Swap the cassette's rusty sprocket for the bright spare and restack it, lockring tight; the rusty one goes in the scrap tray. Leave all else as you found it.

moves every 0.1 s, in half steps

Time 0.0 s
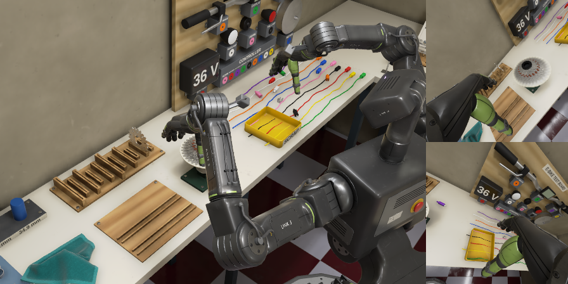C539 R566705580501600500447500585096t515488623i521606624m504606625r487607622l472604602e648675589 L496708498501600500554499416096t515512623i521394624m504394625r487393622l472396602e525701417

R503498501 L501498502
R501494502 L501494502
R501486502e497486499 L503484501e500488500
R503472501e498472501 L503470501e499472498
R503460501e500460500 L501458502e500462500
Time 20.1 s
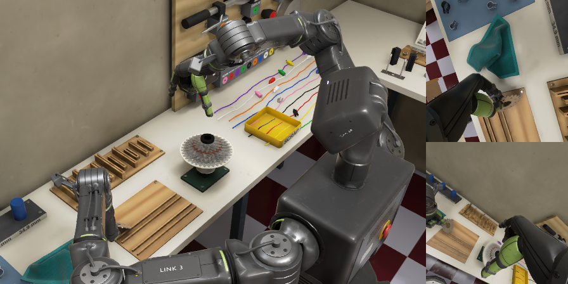C539 R496670498501600501423500564072t515488623i515605624m506544575r490540566l478539560e572640530 L447753471525571566524429567000t516460624i524448626m506448625r490457556l478458551e461694384

hold
hold
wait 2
Rt500506501i500489501 Lt501493498i499504499m499504498
Rt500512502i500484500 L502496499t500498500i500501500m500501500
Rt500514501i500486496 Lt500501500i500499500m500499500
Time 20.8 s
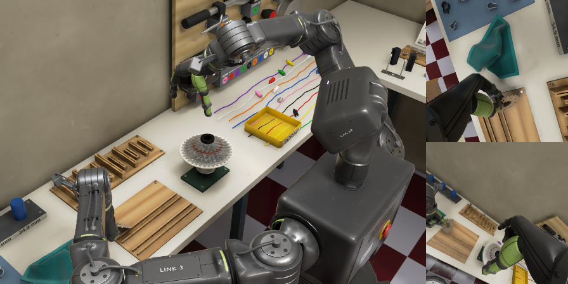C539 R496670498501600501423500564064t515492624i515597625m506544575r490540566l478539560e572640530 L447753471524571566524429567000t515461624i524447626m506448625r490457556l478458551e461694383

Rt500511497i500486485 Lt500503500i500497500m500496500
Rt500510491i501489484 Lt500505499i501491500m500493499
Rt500512483i500497492 Lt500518500i500481500m500481500r500500503l500501501
Rt500509486i500498496 Lt500528500i501473499m500477500r500501504l501502505
Lt500535500i499470500m500468500r501504505l500502504
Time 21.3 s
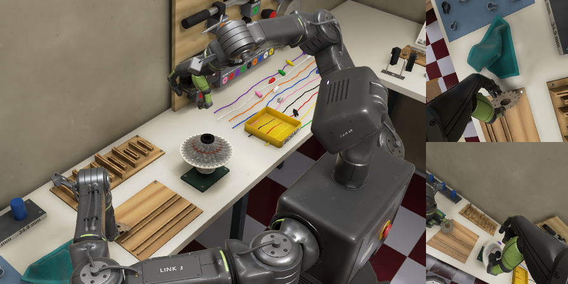C539 R496670498501600501423500564032t516514610i515579609m506544575r490540566l478539560e572640530 L446752471524571566524429567036t515479625i525427626m506428625r490457559l478459553e461694383

Rt499501501i500497499m500500499 Lt500531499i499467498m500465500r500502505l501501506
Rt500508499i501492498m500500497r500501498l501500498 Lt500521498r500500504
Rt501501499i500501500m501500500r500501500l501500500 Lt500511498r500499503l501501504
Rt501499498i500503500m500500501r500500501 Lr500500502l500500502
Rl500500501 Ll500500501
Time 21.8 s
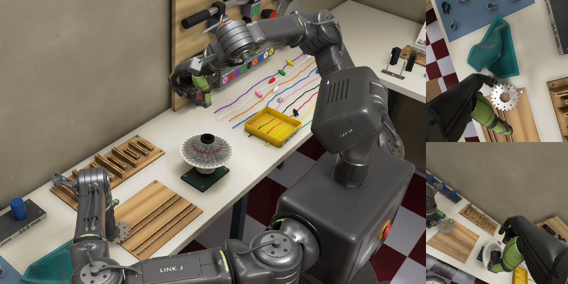C539 R496670498501600501423500564025t516519607i516575607m507544574r490541565l479539559e572640530 L446752471524571566524429567096t515511623i524395624m506394626r490459565l479461559e461694383

Lr500500501
Lr500500501
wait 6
L503496501
hold
hold
L502496499
hold
L502496499
hold
L504496500
hold
L502496499
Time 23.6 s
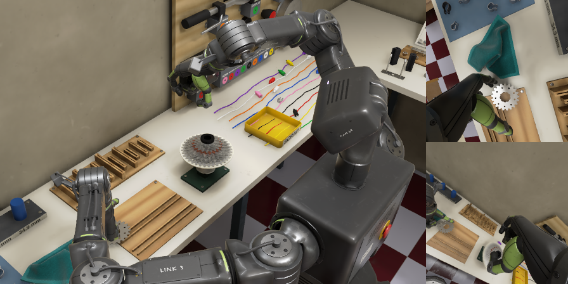C539 R496670498501600501423500564029t516517607i516577608m506544574r490540566l479539560e572640530 L447752471524571566524429567096t515512623i524395624m506394626r490459566l479461560e461693383

L502496499
hold
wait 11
L504498503
hold
L504498503
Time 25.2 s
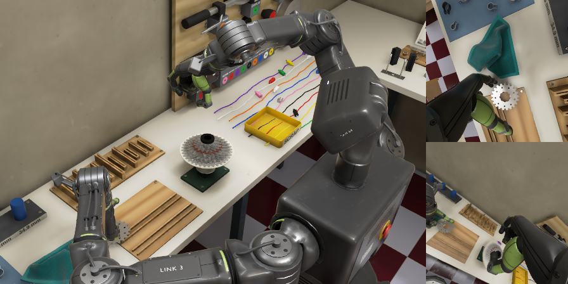C539 R496670498501600501423500564029t516517607i516577608m506544574r490540566l479539560e572640530 L447752471525571566524429567096t515512623i524395624m506394626r490459566l479461560e461693383

L504498503
L504500503
L504500503
L504498503
L504498503
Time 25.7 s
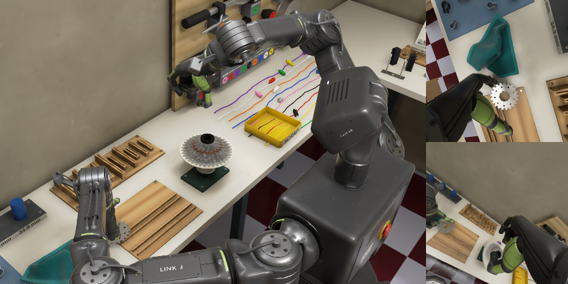C539 R496670498501600501423500564029t516517607i516577608m506544574r490540566l479539560e572640530 L447752472525571566524429567096t515512623i524395624m506394626r490459566l479461560e461694384

L504498503
L505498504
L503498505
L502500504
L504500503
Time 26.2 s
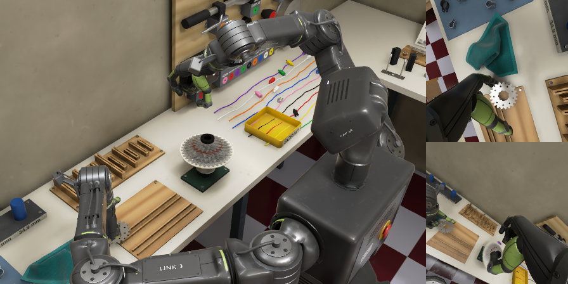C539 R496670498501600501423500564029t516517607i516577608m506544574r490540566l479539560e572640530 L447753473524571566524429567096t515512623i524395624m506394626r490459566l479461560e461694385

L504498498
L502496495
L501496493
L499498494
L499498494
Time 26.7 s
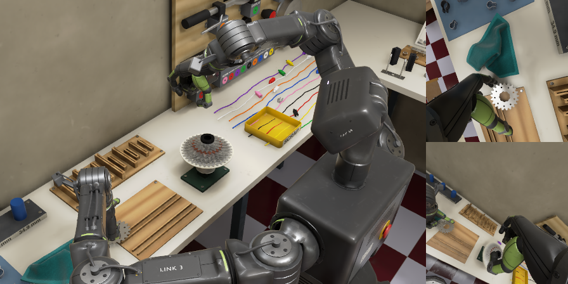C539 R496670497501600501423500564029t516517607i516577608m506544574r490540566l479539560e572640530 L447753472525571566524429567096t515512623i524395624m506394625r490459566l479461560e461694384

L501498493
L501498493
L501496493
L500494491
L498490488
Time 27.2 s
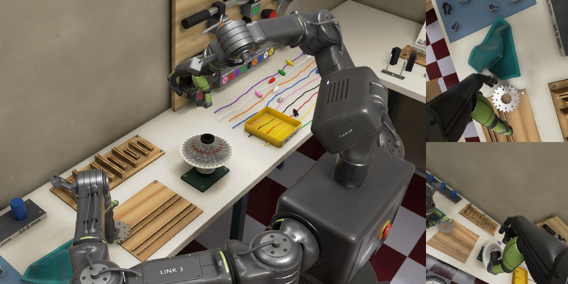C539 R496670498501600501423500564029t516517607i516577608m506544574r490540566l479539560e572640530 L446752469524571566524429567096t515512623i524395624m506394625r490459566l479461560e461694382

L498484488
L499478489
L501470493
L502466495
L502478499
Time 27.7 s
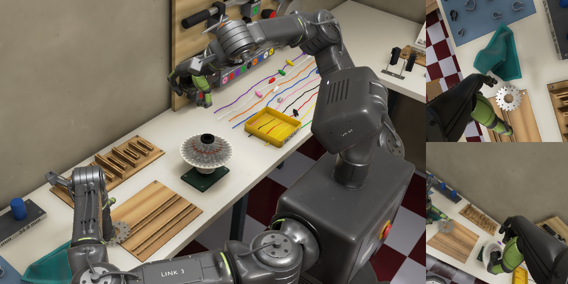C539 R496670497501600501423500564029t516517607i516577608m506544574r490540566l479539560e572640530 L445746467525571566524429567096t515512623i524395624m506394625r490459566l479461560e462692379

hold
L503498501
hold
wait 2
R506496499
hold
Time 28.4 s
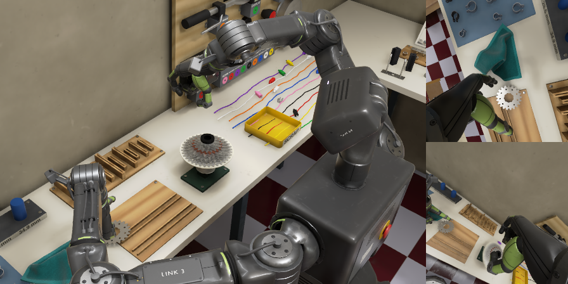C539 R496670498501600501423500564029t516517607i516577608m506544574r490540566l479539560e572639530 L445746467525571566524429567096t515512623i524395624m506394625r490459566l479461560e462692380

hold
hold
hold
hold
hold
hold
R504498500
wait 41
L503476501e498486501
L506456503e500476504
L521440514506504495500
